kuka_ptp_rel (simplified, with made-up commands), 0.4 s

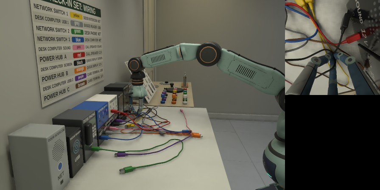R joints 11 45 48 3 75 45, 633 -119 26, 0 0 -100, 56 -83 0, 0, tips 0 -5 149, 7 6 148, -4 4 147. Torso joints 115. Base. Camera 393 1000 381, 18 -96 -22, -98 -19 -1

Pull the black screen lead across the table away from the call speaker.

PTP_REL {A1 -0.11, A2 -1.60, A3 -2.40, A4 -0.06, A5 3.99, A6 0.29}
GRIP(5.4)
